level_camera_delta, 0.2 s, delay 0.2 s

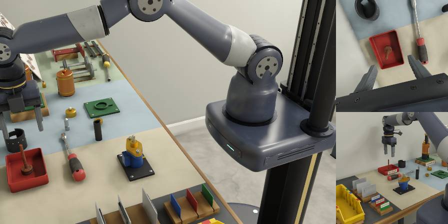R -365 518 760, 0 100 0, 91 0 42, 72. Base. Camera 1519, 0 52 85, 100 0 0

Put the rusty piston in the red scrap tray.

R558451517500500499538 B500500500
